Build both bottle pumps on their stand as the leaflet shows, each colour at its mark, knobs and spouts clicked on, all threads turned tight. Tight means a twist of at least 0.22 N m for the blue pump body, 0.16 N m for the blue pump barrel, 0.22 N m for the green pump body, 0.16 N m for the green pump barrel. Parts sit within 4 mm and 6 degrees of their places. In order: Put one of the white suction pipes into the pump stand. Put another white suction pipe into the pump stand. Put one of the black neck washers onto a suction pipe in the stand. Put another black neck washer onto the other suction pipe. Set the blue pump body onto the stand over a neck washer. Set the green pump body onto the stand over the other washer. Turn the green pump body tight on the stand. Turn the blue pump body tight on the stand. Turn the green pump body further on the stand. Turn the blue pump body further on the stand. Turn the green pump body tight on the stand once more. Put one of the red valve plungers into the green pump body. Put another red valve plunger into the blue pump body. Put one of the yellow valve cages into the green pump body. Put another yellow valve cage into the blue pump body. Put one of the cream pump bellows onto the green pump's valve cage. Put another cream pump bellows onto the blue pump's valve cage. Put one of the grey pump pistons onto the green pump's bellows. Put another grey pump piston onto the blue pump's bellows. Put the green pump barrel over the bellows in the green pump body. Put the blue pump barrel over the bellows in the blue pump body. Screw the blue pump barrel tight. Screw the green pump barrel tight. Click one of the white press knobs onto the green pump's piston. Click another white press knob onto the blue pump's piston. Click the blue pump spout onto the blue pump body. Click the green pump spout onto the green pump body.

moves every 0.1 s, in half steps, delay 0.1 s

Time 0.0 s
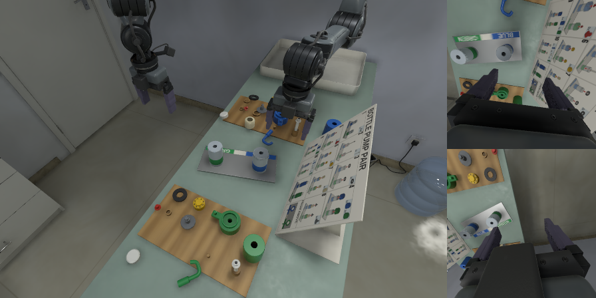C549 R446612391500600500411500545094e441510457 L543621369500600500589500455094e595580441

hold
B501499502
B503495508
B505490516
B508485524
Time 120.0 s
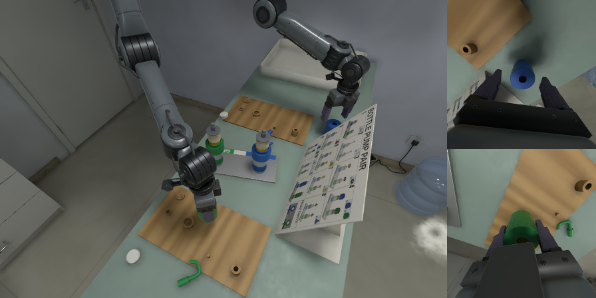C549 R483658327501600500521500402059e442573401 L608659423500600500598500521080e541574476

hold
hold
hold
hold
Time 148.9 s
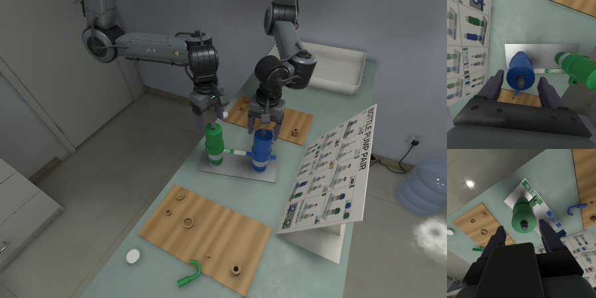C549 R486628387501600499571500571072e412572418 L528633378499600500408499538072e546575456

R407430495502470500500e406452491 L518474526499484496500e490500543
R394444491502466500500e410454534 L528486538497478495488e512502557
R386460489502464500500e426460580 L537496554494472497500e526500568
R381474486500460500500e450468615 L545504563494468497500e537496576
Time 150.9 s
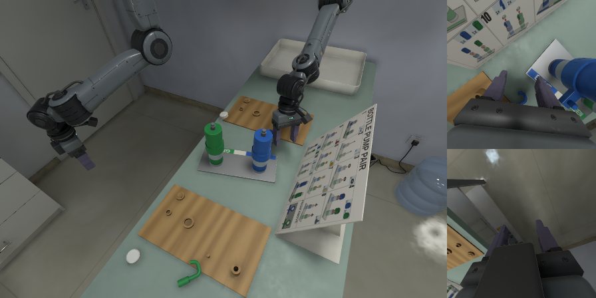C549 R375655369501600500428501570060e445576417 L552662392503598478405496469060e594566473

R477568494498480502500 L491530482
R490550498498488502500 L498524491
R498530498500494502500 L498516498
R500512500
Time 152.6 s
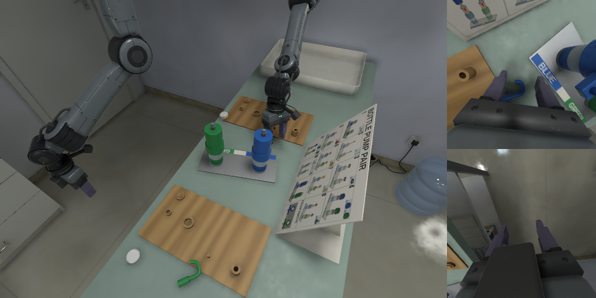C549 R374670348500600500409500542060e432575403 L546669407507597477413495452060e568568491

B475464573
B474462576
B473461578
B473461578
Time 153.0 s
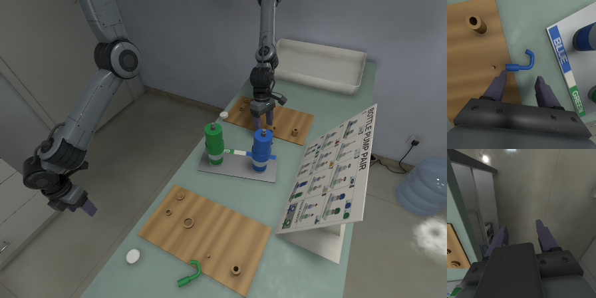C549 R380670332500600500403500523060e426575395 L537669422511597479424495435060e538568512

B473461578
B474462577
B475463575
B476465572
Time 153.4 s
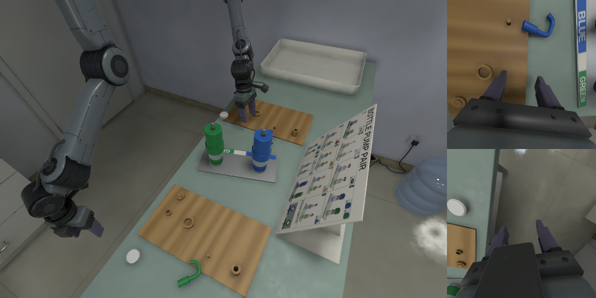C549 R394670311500600500400500496060e421575386 L520669441516597483444495417060e502568527

B477467567
B478470561
B480473555
B483476549
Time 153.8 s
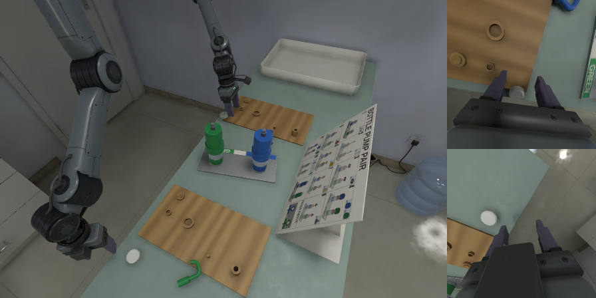C549 R408670298500600500403500475060e419575377 L505669451519597487463495407060e469568531

B486480541
B488485532
B491489523
B495493515
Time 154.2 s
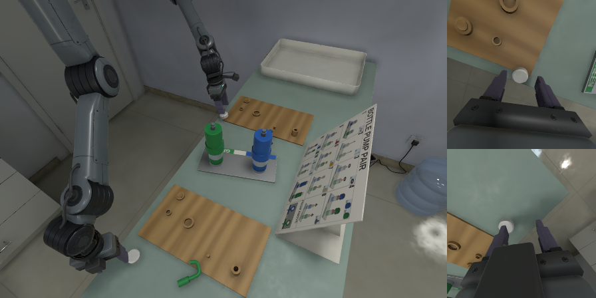C549 R419670291500600500407500463060e419575371 L494669456521597489475495403060e448568531

hold
hold
hold
hold
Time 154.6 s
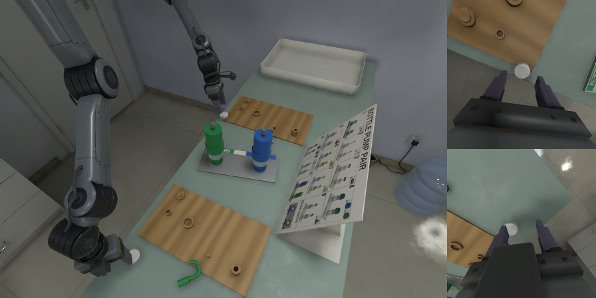C549 R421670291500600500408500460060e419575370 L492669457521597490478495403060e444568531

hold
hold
hold
R508494512
R518488524
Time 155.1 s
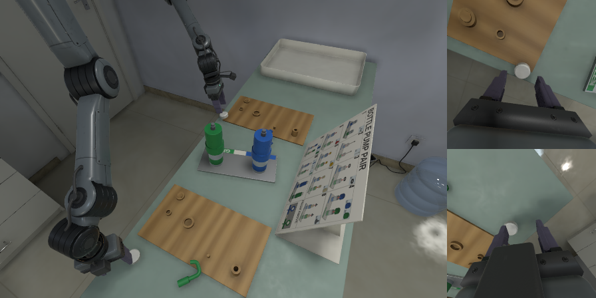C549 R421670291500600500408500460060e419575370 L492669457521597490478495403060e444568531

R526488535
R526492537
R518504526
R508516510
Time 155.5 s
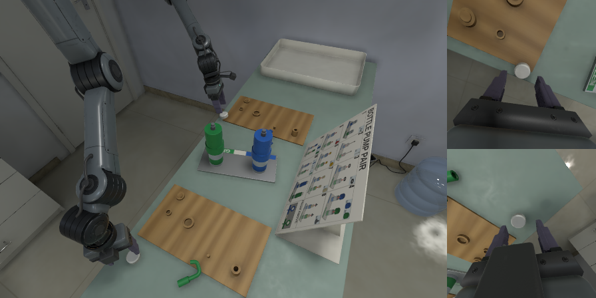C549 R426667297500600500408500460060e420575377 L492669457521597490478495403060e444568530

R502514502
R500504500
hold
hold
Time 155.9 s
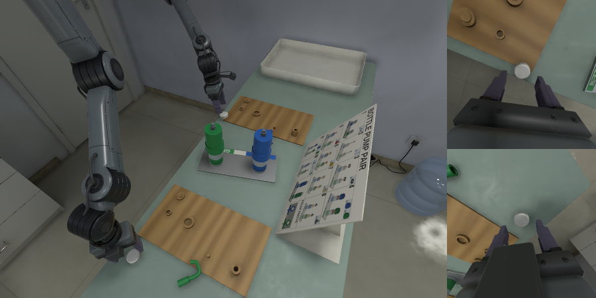C549 R427670299500600500408500460060e421575378 L492669457521597490478495403060e444568530

R500512500 L502512498498500500500
R500526500 L505524495494500497500
R500540498 L509536494492500497500
R500548498 L511544494494500497500
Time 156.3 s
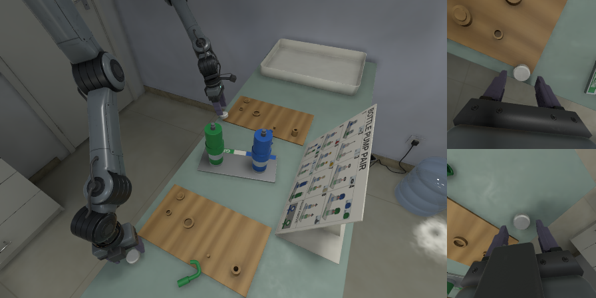C549 R427672299500600500408500460060e421575376 L493672456522597488478493403060e445569529

R502536498 L509536494
R502520500 L505522495
R498510502
hold
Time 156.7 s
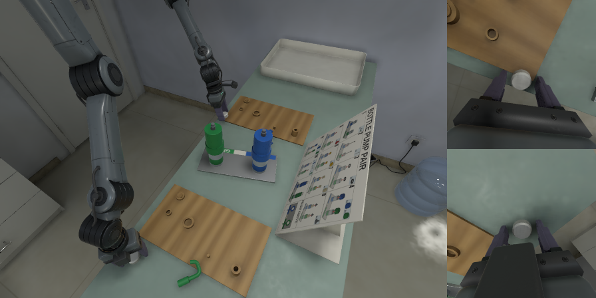C549 R427680298500600500408500460060e422574371 L495679455523596486478491403060e446570525

hold
R500500500500500500461 L500500500500500500462
hold
hold
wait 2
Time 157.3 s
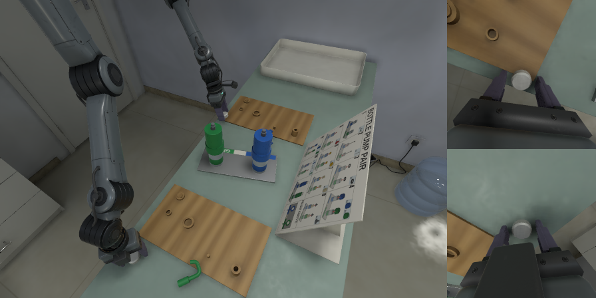C549 R427681299500600500408500460050e422574371 L495679455523596486478491403060e447570525

hold
hold
hold
hold
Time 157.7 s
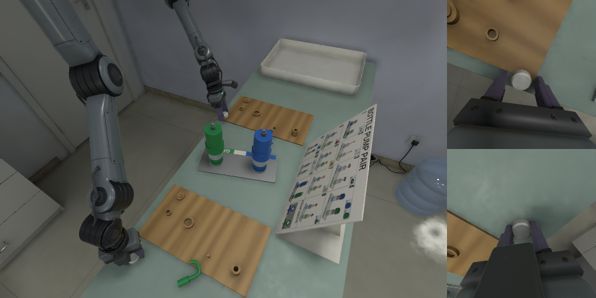C549 R427681299500600500408500460038e422574371 L495679455523596486478491403050e447570525

hold
hold
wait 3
R500476498 L498492502
R501450496 L493480503
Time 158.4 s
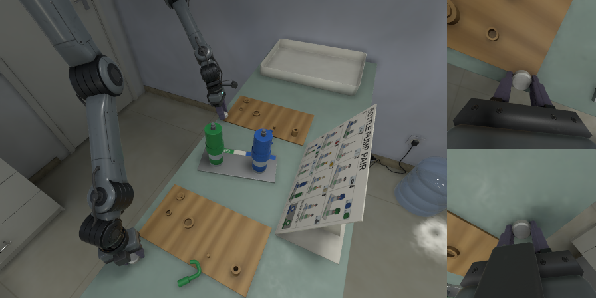C549 R427681299500600500408500460038e422574371 L495679455523596486478491403039e447570525

R510424490 L493470505
R521402484 L492462501500500502500
R532390490502496500500 L493452493499498504500
R537388507502492500500 L490444486501494504500
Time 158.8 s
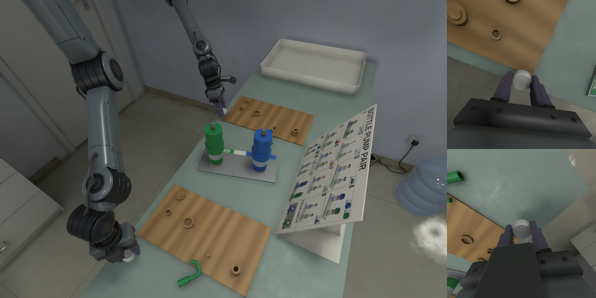C549 R429665296500600500408500460038e420575377 L493673456523596486478491403039e445569529

R538396537500488500500 L493440482503494505500e483502503
R537408564500484500500 L494440477503494507500
R533422587502480500500 L493440472501492506500
R528434601502476500500 L496440469501492506500
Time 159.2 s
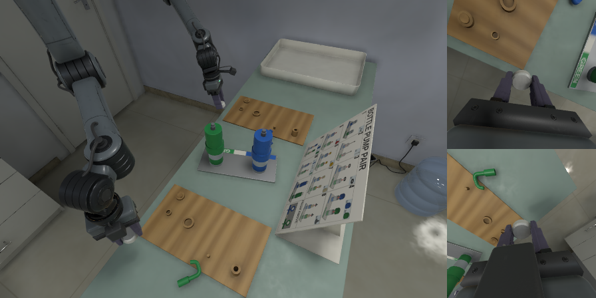C549 R437641303500600499412499452038e404576382 L492660452520597488482491402039e442569531

R522446610502474498500 L496440467502490509500
R517454615502474498500e406476503 L496442465502490509500
R515460617502472500500e407472487 L496442465502490509500
R513466618502470500500e413470476 L496442465505490507500
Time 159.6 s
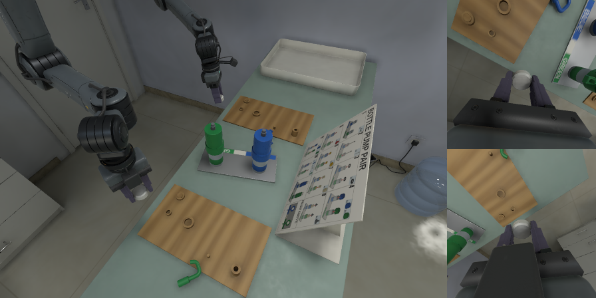C549 R443628327500600499423500436038e380572385 L491646445515598490490491401039e436572523

R512470622502468498500 L496444465505490507500
R510474622502468498500 L499444463504490509500
R508478623502470500500 L497446461504490509500
R508482623502470500500 L497448459503490507500
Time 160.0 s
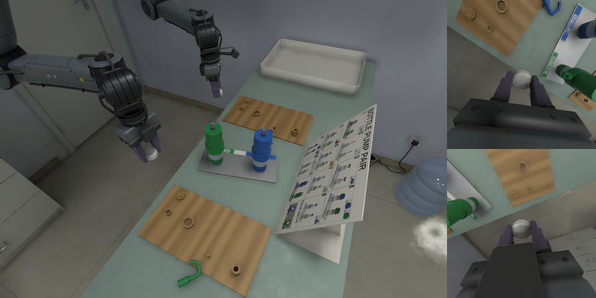C549 R445622354500600499440500420038e363565376 L490633437510599494498494400039e428576507

R507486625502470500500 L499454463503490507500
R505488629504472501500 L500462467505490507500
R501492626504476499500 L502468470505492505500
R501496626502478498500 L499474473503492505500
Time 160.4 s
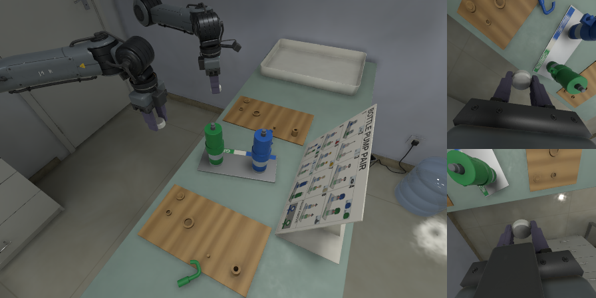C549 R447618381500600499459499409038e365562351 L489623429504600497506497400039e426576493

R499502624502480500500 L498486477501492504500
R501506618502484502500 L500496478501494504500
R499512606502490502500 L500506488503496505500
R499518583502494500500 L499516494502496502500
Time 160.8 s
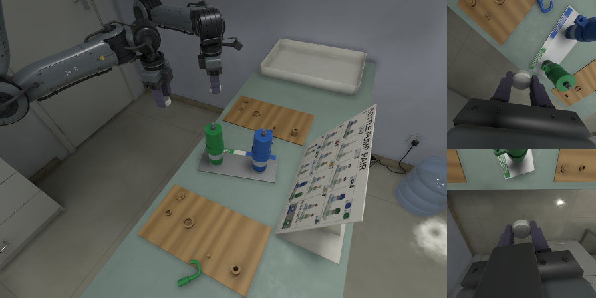C549 R447618405500600500471500404038e384567345 L489620424502600499512499401039e428575486

R497526550 L498518498
R498530522 L498514500
R499518506 L500508498
hold
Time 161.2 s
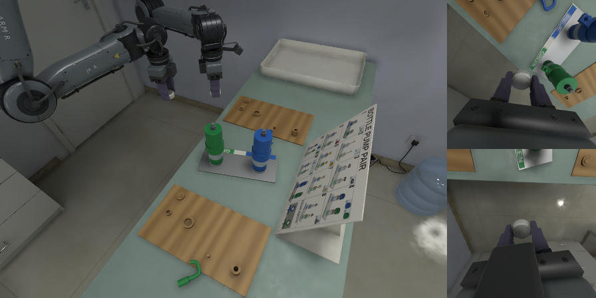C549 R447624420500600500475500403038e390571351 L489623423500600500514500401039e429575487

hold
hold
R500502500 B503500497
B513499491
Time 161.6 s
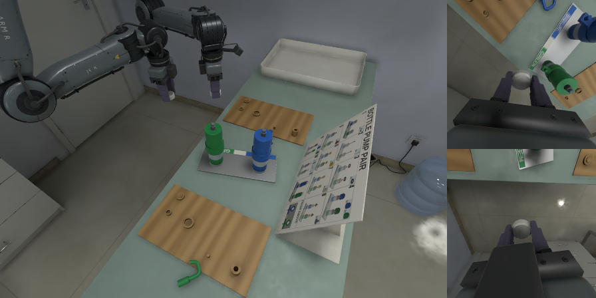C549 R447624420500600501475501403038e389571351 L489623422500600500514500401039e430576487

B527496481
B540494472
B549493465
B555492461
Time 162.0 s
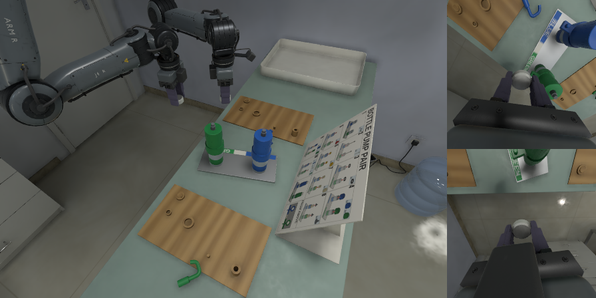C549 R456624414500600501470500405038e395571348 L498623414500600500508500400039e442576482

B558491459
B557491459
B552492462
B545493468
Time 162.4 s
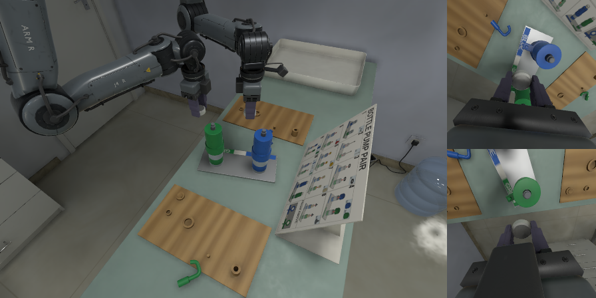C549 R478624397500600501457501410038e407571341 L520623391500600500494500400039e471576467

B535495475
B522497484
hold
R495500503
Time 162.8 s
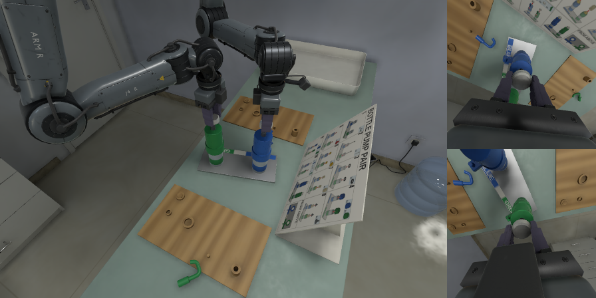C549 R488624387500600501451501413038e414571336 L530623378500600500488500401039e488576456

hold
hold
L502498498
hold
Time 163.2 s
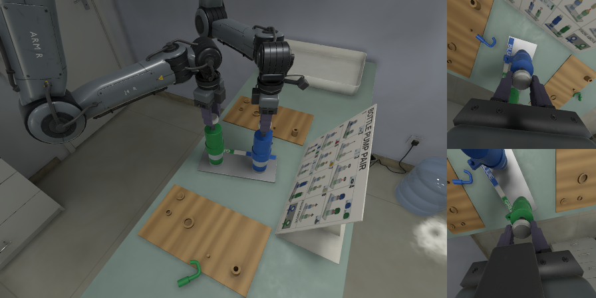C549 R488624387500600501451500413038e414571335 L529623379500600500488500401039e488576456

hold
hold
R500504500 L500508500
R500510498500502500500 L500516498500504500500
R500514498500510500500 L500520498500514500500
